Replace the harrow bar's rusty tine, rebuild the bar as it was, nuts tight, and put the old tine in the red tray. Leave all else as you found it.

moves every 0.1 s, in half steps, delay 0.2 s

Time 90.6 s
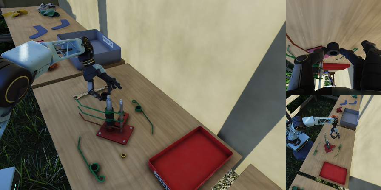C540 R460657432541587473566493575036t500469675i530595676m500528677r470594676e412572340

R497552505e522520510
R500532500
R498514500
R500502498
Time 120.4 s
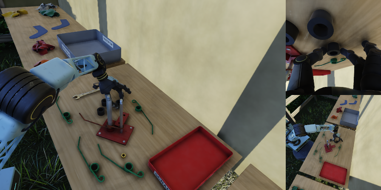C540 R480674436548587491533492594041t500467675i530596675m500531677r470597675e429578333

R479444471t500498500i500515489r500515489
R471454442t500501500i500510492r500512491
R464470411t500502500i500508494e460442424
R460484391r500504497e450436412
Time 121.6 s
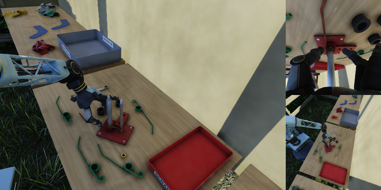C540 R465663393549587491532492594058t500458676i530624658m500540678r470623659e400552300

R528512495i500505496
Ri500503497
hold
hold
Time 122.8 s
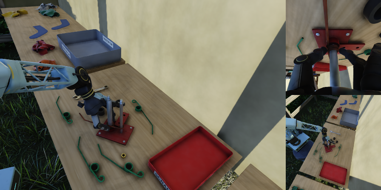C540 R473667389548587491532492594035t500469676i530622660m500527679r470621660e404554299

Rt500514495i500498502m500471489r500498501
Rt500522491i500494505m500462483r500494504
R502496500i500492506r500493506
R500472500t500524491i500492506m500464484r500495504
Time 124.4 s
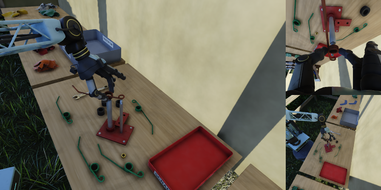C540 R473616389548587491532492594031t500471676i530607671m500525678r470607671e387548293

R579498474508480499500
R603524465510474498500
R615532459510472498500
R620538458512470500500
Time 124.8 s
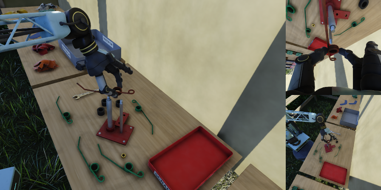C540 R483610386548588498524490597031t500471676i530607671m500525678r470607671e386548291

R622544458513470502500
R620544458513470502500e562514475
R618546458513468502500e569518479
R619548460513468502500e578524482
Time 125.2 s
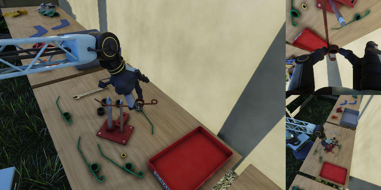C540 R510618377546587516501481598031t500471676i530607671m500525678r470607671e393549286

R620550458513470502500e590532480
R620550458513470502500e598540480
R620550458511470502500e602546490
R619550460511470502500e604554500
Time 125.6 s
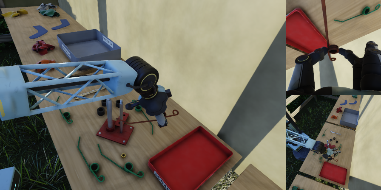C540 R534628369538586533480473594031t500471676i530607671m500525678r470607671e410554282

R617550463511470502500e605562507
R613548461511472502500e604570514
R607546464511474502500e601576518
R594550471511476502500e599582511
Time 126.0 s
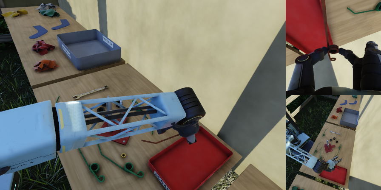C540 R558638361527584547461466585031t500471676i530607671m500525678r470607671e432566281

R585558475508478501500e595588497
R558562481506486501500
R529556491504494499500
R506534497
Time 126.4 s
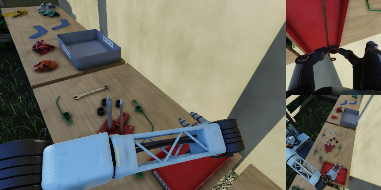C540 R575648356517582555449460576031t500471676i530607671m500525678r470607671e453583283

hold
hold
R498498500
Rm500465485
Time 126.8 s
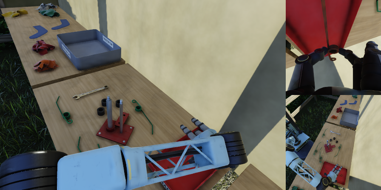C540 R579656354516581557446459574031t500471676i530607671m500525678r470607671e458588281

R497516505498498500500
R494536509498494500500
R496558509
R499564504
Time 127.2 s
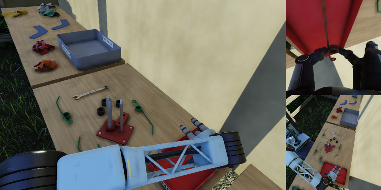C540 R578657355516581557446459574031t500471676i530607671m500525678r470607671e458588281

R500554500
R500542500
R498524498
R498508500498500500500
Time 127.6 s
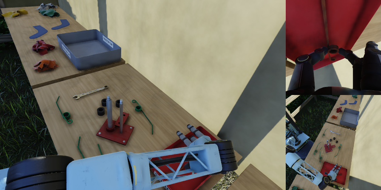C540 R578669356514581557445459573031t500471676i530607671m500525678r470607671e460591281

R498504500
R500504500
Rt500521492m500467487
Rt500510497m500484495
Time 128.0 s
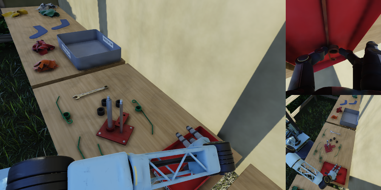C540 R578672356514582556445460573031t500472675i530607671m500526678r470607671e460591281

R500502500t500499500i500501500m500499500
Rm500500499
Rt500498500m500499499
Ri500500501m500499499
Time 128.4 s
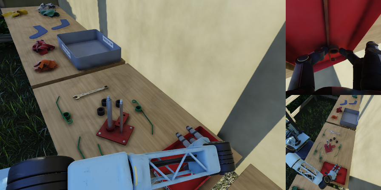C540 R578672356514582556444460573034t500471675i530607671m500528679r470607671e460591281

Rt500497500i500500501m500500499
Rt500492501i500503498m500504500r500503498
R500500500t500487501i500510493m500509500r500510493
R500484500t500481501i500512491m500513500r500514490
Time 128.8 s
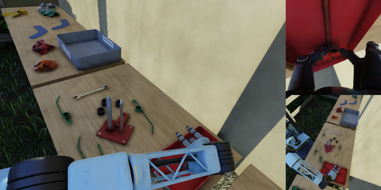C540 R578672356514582556445460573036t500471675i530607671m500530678r470607671e460592281

R500462498t500476500i500511492m500512500r500512490
R494440503500498500500t500480500i500509492m500510500r500509492
R486430513500494500500t500493500i500507494r500505496
R469444532499488496500t500501500
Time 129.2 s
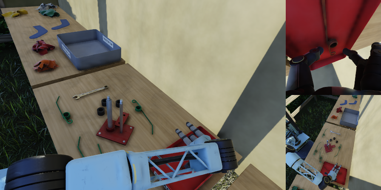C540 R578667356514582556445460573067t500453676i530619662m500542678r470617663e460591281

R446466550499482492500r500505496
R427484566498476488500r500505496
R416490576496472489500t500502500
R411494581496470489500e462462523
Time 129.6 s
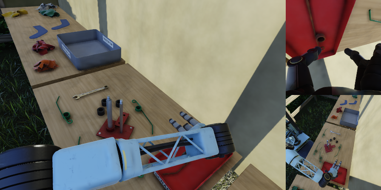C540 R569657364512582557436462567074t500450676i530624657m500546678r470622660e455586283

R411494583496470487500
R411494581496470487500
R411494579496470489500
R411494581496468489500
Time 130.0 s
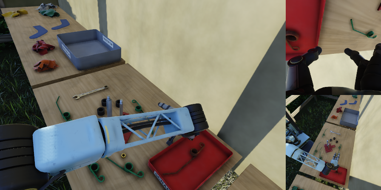C540 R554656378508582556422470555073t500451676i530625657m500546678r470624657e447578286

R413492581496468489500
R411494581496470489500
R411494581498470488500
R413492581498470486500
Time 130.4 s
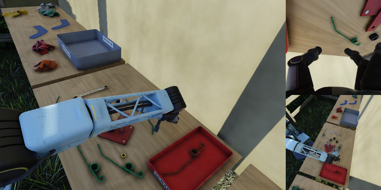C540 R533654397503584555408481534073t500451676i530625657m500546678r470625657e441573291

R417496578496472489500
R427508570496476491500
R445524557499482494500
R470538538499490496500e504508524
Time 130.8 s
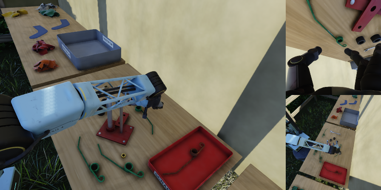C540 R515654414499585553402490515073t500451676i530625657m500546678r470625657e436570297

R488540524e507510519
R496530513500498500500e508508511
hold
hold
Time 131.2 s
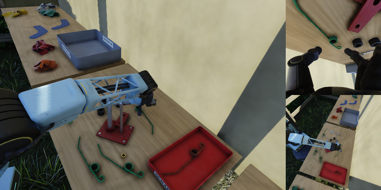C540 R510660421498585552401493509073t500451676i530625657m500546678r470625657e436571302

hold
R499518506m500499500
R498536513500502500500t500504500m500496500
R499546518t500508500m500492500
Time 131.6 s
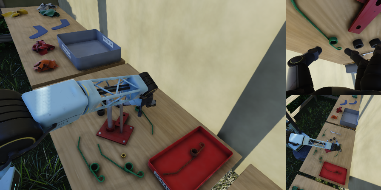C540 R510662422498585552401493508073t500451676i530625657m500546678r470625657e437572302

R499540516502502500500t500511500m500490500
R501538514t500502500m500496500
R500534510t500510499i500497503m500485497r500496503
R499518506t500501500i500500499m500498500r500500499
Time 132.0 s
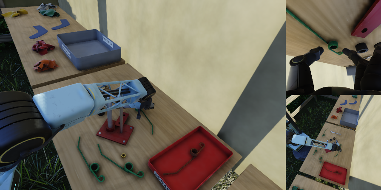C540 R509670425498585552401492509061t500456676i530624657m500540678r470625657e440574304

R498506502t500505500i500501499m500498500r500501499
Rt500507499i500499500m500492499r500500501
Rt500501500i500501499m500501500r500501499
Rt500502500m500497500
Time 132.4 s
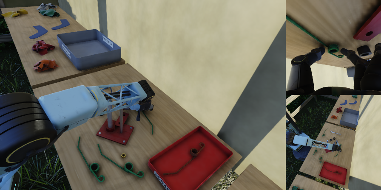C540 R509674426498585553401492509049t500462675i530624657m500534678r470624657e442576305

Rt500500501m500501501r500501499
Rt500504501m500496501
Rt500507501
Rt500510500m500496500
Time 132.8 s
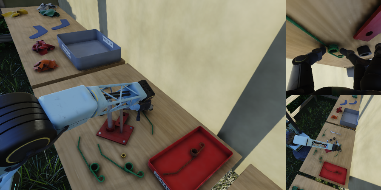C540 R509674426498585553401492509043t500464676i530624657m500530678r470621661e442576305

Rt500505500m500495500
Rt500504499m500494499r500502498
Rt500511496i500496504m500479493r500499501
Rt500520492i500493506m500467486r500495504
Rt500523491m500464484r500492507
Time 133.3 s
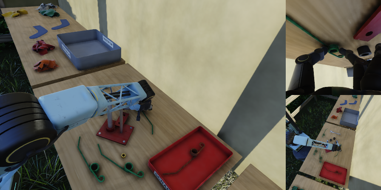C540 R509674426498585553401492509035t500470676i530624657m500528679r470623659e442576305

R500496500t500524491i500492506m500464484r500491507
R500474500i500492506r500492506
R500448502500504500500i500492506r500492505
R505422507500516500500i500492505r500494504
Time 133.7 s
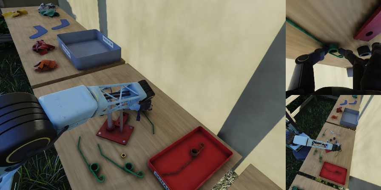C540 R509674426498585553401492509031t500472676i530617663m500526678r470615665e442576305

R513406516498530500500i500492505r500494504
R519398525498546500500i500492505r500493504
R522396533498556500500i500492505r500495503
R520400533498560500500
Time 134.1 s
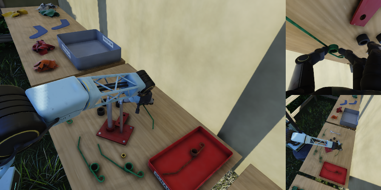C540 R511660428504585552402492520031t500472676i530607670m500525678r470607670e435571307

R519404529498560500500i500496502r500497501
R515406526498562500500
R504412513498564500500
R494418501498566498500i500498501r500496501
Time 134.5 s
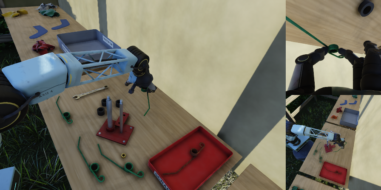C540 R516640434523586545419492557031t500472676i530600675m500525678r470602674e423566317

R483426487498568500500
R471442473496566501500r500496502
R458456459496564503500e461488507
R448464446496564503500e473484485
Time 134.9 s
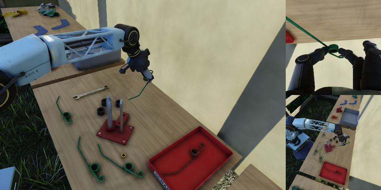C540 R516623434540587529453492588031t500472676i530598675m500525678r470597675e412565326

R441474433498566502500e473480474
R427480424498566502500e464476472
R418482415496568503500e464476470
R417484409497572505500e469478473
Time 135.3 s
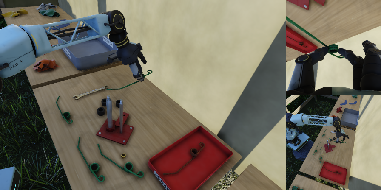C540 R506615424547588508498492600031t500472676i530597676m500525677r470595676e405561325

R417484409497574505500e471482475
R417484409497572507500e475486476
R422488417497566507500e478488480
R436494428497556505500
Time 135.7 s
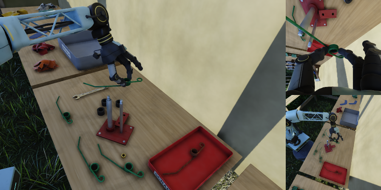C540 R489611405544588485546492588031t500472676i530597676m500525677r470595676e397556318

R457512451497538505500
R475524472497522505500
R490522488
hold
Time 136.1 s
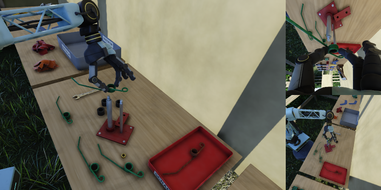C540 R475610391534589469576493564031t500472676i530597676m500525677r470595676e392553313

hold
hold
R498514502498506502500
R497528505498510502500e518508509
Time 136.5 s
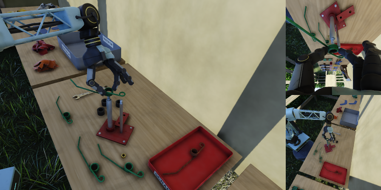C540 R474612389531589467579495561031t500472676i530597676m500525677r470595676e392553313

R497538507
R498534500
R498534498
R500532500
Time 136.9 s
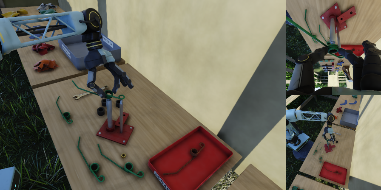C540 R473617390529589465582496558031t500472676i530597676m500525677r470595676e394554315

R500520500
hold
hold
hold
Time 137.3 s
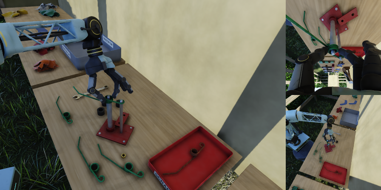C540 R473624390529589465582497558031t500472676i530597676m500525678r470595676e394554315

R500522500
R502546500
R502568500
R502576500
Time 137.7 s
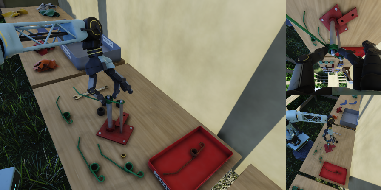C540 R473624390529589465581496558031t500472676i530597676m500525678r470595676e394554315

R502582500
R502584500
R502584500
R502584500
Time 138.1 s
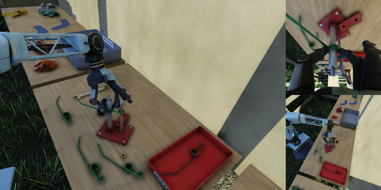C540 R473641390529589465582497558031t500471676i530597676m500525677r470595676e396555317

R500580500m500466485
R500570500500500500500
R498554500499500496500
R496538501499500494500e512506508
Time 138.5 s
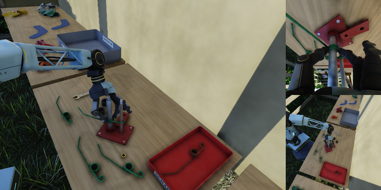C540 R473658390529589465582497558031t500471676i530597676m500525677r470595676e399557320

R496518501e508502501
R500506500e506502499
hold
R500502500500500500500
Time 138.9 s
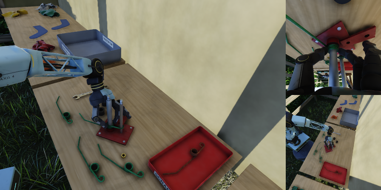C540 R473666390531588464582495558031t500471676i530597676m500525677r470595676e401559322

hold
Rt500518494m500474490
Rt500506498m500491497
R500500500t500499500m500500501
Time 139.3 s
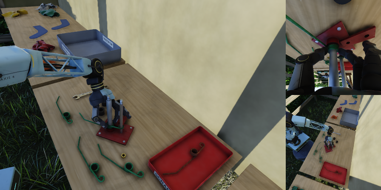C540 R473666390532588464582495558032t500471676i530597676m500526678r470595676e401559322

Rm500501500
Rt500499500
Rm500500499
Rt500497500m500502500
Rt500493500i500509495m500507500r500510495
R498498502t500488500i500516491m500511500r500517491
R485490517t500488500i500516490m500512500r500519489
R472480538500496500500t500488500i500514490m500512500r500516489
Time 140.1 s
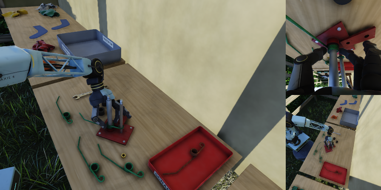C540 R473667390531588464582495558043t500466676i530601674m500531678r470599674e401559322

R471472566500486498500t500491500m500509500r500512491e505508517
R483466586500474498500i500508494r500510492e518514521
R500464602500460500500t500497500i500508494r500507494e521518525
R511464608502452500500i500507494e517518527
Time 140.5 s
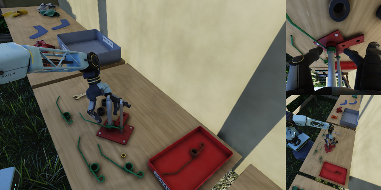C540 R468662400534588466578494563068t500453676i530613667m500544678r470619662e401559324

R516468611502448498500i500505496m500501500e516518530
R517472607502450498500i500505496e519520529
R514480591502458498500i500508493e524520522
R515492571504466497500i500505496e523518516
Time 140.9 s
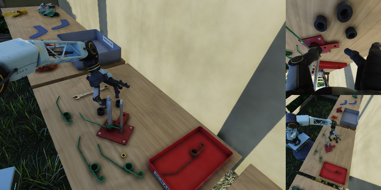C540 R471655423544587479553494585071t500452676i530619662m500546678r470624657e405563330

R514512544504478497500i500503497
R514530524502486500500
R516542509
R514542501
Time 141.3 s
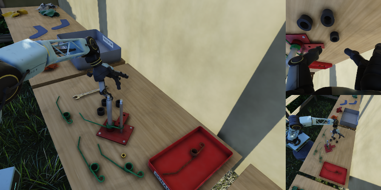C540 R474655436548587489534493594072t500452676i530624658m500546678r470624657e410568334

R508526499
R502510498
R500500498
hold
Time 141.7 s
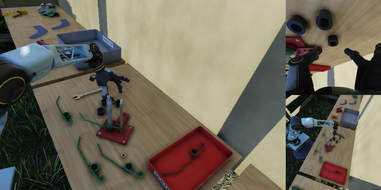C540 R476662437548587490532493594072t500452676i530624657m500546678r470624657e412570336

hold
hold
R506518499t500504500m500497500
R512536498500500498500t500505500m500495500
R514548498t500505500
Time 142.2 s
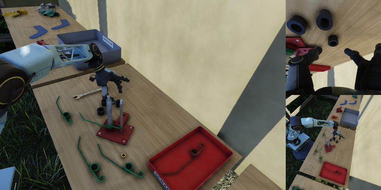C540 R476662436548587491532493594072t500452676i530624657m500546678r470624657e412570336

R512542498t500505500m500495500
R512538498t500505500m500495500
R510534498t500505500m500495500
R506520497t500506499i500498501m500492499r500499501
